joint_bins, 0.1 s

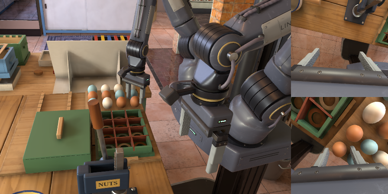R joints 3 27 -14 139 -56 16 2, 281 -260 64, 0 0 -100, 60 -80 0, 58. L joints 4 -3 -2 117 -22 65 3, 327 302 269, 0 0 -100, 0 -100 0, 110. Torso joints 526. Base. Camera 593 659 631, -32 -81 -50, -94 33 6

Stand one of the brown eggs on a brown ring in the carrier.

128 128 128 128 128 128 128 86 128 128 128 128 128 128 128 255 128 128 128 128
